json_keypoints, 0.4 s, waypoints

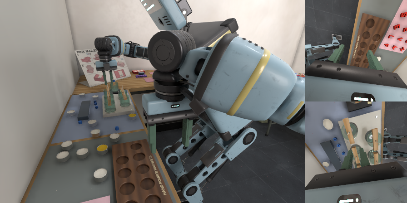R 453 -284 130, -1 0 -100, -100 0 1, 22. L 344 390 163, 0 0 -100, 100 -1 0, 70. Base. Camera 467 688 408, -25 -88 -40, -96 28 -2
{"right": {"points": [454.5, -284.7, 250.3, 474.0, -284.4, 130.0, 431.7, -284.3, 130.6]}, "left": {"points": [343.8, 389.6, 283.3, 388.5, 389.3, 163.2, 298.9, 390.0, 163.3]}, "base": [0.0, 0.0, 0.000]}

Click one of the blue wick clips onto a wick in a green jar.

{"right": {"points": [542.5, -280.6, 165.1, 562.7, -280.4, 44.9, 520.3, -280.3, 45.3]}, "left": {"points": [343.9, 389.6, 283.4, 388.6, 389.3, 163.3, 298.9, 389.9, 163.4]}}
